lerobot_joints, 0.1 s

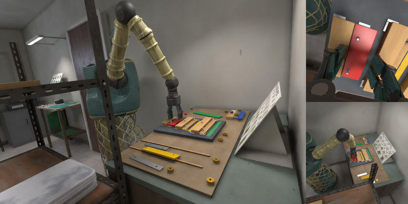R joints 151 34 -6 131 -65 -28 -23, 522 -389 83, 0 0 -100, 88 -47 0, 61. Torso joints 675. Camera 563 -1425 404, -17 97 -19, 98 15 -12
{"j1.pos": 150.7, "j2.pos": 33.7, "j3.pos": -6.0, "j4.pos": 130.8, "j5.pos": -65.2, "j6.pos": -28.2, "j7.pos": -23.2, "grip.pos": 54, "t1.pos": 674.7}

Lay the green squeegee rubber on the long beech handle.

{"j1.pos": 153.1, "j2.pos": 35.2, "j3.pos": -3.3, "j4.pos": 130.0, "j5.pos": -62.8, "j6.pos": -33.1, "j7.pos": -27.3, "grip.pos": 54, "t1.pos": 674.1}
